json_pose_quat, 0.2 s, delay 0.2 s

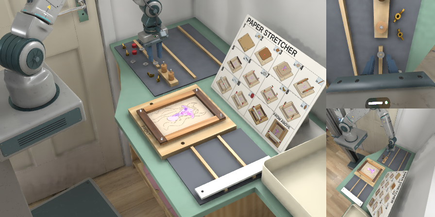R 580 77 48, 0 0 -100, -100 5 0, 30. Base. Camera -226 -1227 1065, 41 65 -64, 81 -58 -7
{"arm": {"position": [0.580, 0.077, 0.048], "rotation": [0.001, 0.691, -0.723, 0.000], "gripper": 0.030}, "base": [0.000, 0.000, 0.000]}

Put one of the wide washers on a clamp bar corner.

{"arm": {"position": [0.578, 0.075, 0.034]}}
